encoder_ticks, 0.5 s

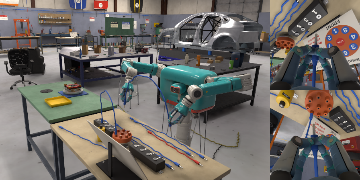R joints 96 45 -79 93 82 -60 -16, 568 -58 288, 45 31 -83, -6 94 32, 7, tips 0 -5 120, 6 0 120, 0 16 122, -17 0 122. L joints 94 86 -94 102 107 -47 -58, 539 358 272, 46 -29 -84, 4 95 -31, 7, tips 0 5 120, 6 0 120, 0 -16 122, -17 0 122. Torso joints 489. Base. Camera 1433 1184 803, -58 -76 -28, -80 60 2
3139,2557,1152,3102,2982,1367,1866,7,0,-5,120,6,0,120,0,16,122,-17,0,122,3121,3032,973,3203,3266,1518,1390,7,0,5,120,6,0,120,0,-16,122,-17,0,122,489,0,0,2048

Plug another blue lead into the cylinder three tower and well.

3089,2326,1072,2915,2698,1418,2264,0,0,14,104,-23,0,94,-1,-16,97,16,0,97,3000,2845,959,3235,2692,1639,2157,0,0,-13,105,-22,0,95,-1,16,97,17,0,96,488,0,0,2048
